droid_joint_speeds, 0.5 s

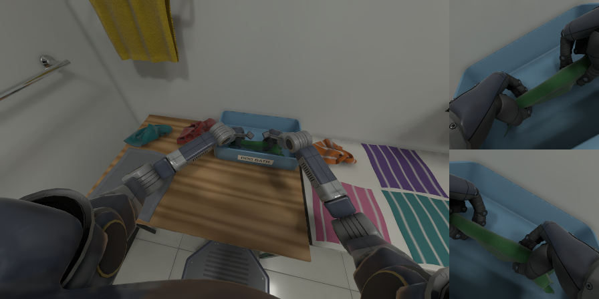R joints 32 42 -61 78 30 -55 30, 621 -105 36, 8 26 -96, 99 6 10, 17, tips 16 18 125, 26 54 127, 6 46 124, -10 43 56, -22 42 51. L joints 22 48 -68 75 25 -54 47, 612 18 31, 7 -26 -96, -99 9 -10, 13, tips 15 -32 123, 23 -61 125, 6 -58 124, -10 -43 56, -22 -42 51. Torso joints 503. Base. Head 10 52. Camera 107 13 618, 61 11 -79, 17 -98 0

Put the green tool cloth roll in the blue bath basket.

[-0.01, 0.08, -0.03, -0.03, 0.16, -0.19, 0.02, 0.97, 0.000, 0.000, 0.000, 0.000, 0.000, 0.000, 0.000, 0.000, 0.000, 0.000, 0.000, 0.000, 0.000, 0.000, 0.000, -0.03, 0.04, 0.04, -0.03, 0.21, -0.17, -0.06, 1.00, 0.000, 0.000, 0.000, 0.000, 0.000, 0.000, 0.000, 0.000, 0.000, 0.000, 0.000, 0.000, 0.000, 0.000, 0.000, 0.001, 0.000, 0.000, 0.000, 0.00, 0.00]
